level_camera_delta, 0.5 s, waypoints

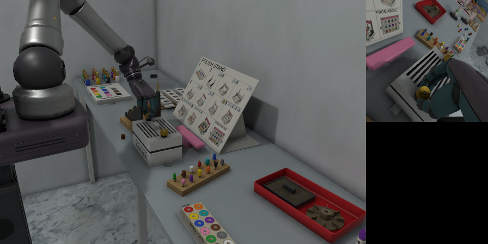R -125 473 1149, 1 100 1, 68 0 -74, 19, tips 16 28 124, 23 62 125, 7 62 125, -10 43 56, -22 42 51. Base. Camera 599, 0 40 92, 100 -1 0

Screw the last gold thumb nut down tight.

R500500500499642502487t500499500i500501500m500501500r500500500l500500500 B500500500
